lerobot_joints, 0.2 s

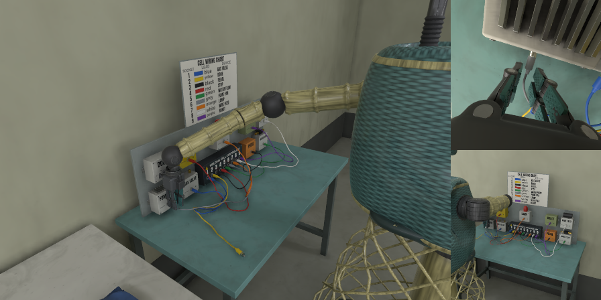R joints 81 -8 71 54 -90 -69 64, 824 279 67, 7 0 -100, 0 -100 0, 24. Torso joints 754. Base. Camera -26 971 775, 58 -71 -40, -79 -61 -3
{"j1.pos": 81.4, "j2.pos": -8.5, "j3.pos": 71.2, "j4.pos": 54.1, "j5.pos": -90.3, "j6.pos": -69.0, "j7.pos": 64.3, "grip.pos": 21, "t1.pos": 753.6, "forward.pos": 0.0, "left.pos": 0.0, "turn_left.pos": 0.0}

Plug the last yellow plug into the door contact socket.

{"j1.pos": 84.1, "j2.pos": -6.5, "j3.pos": 71.1, "j4.pos": 61.2, "j5.pos": -90.1, "j6.pos": -69.8, "j7.pos": 69.0, "grip.pos": 25, "t1.pos": 753.7, "forward.pos": 0.1, "left.pos": 0.0, "turn_left.pos": 0.0}
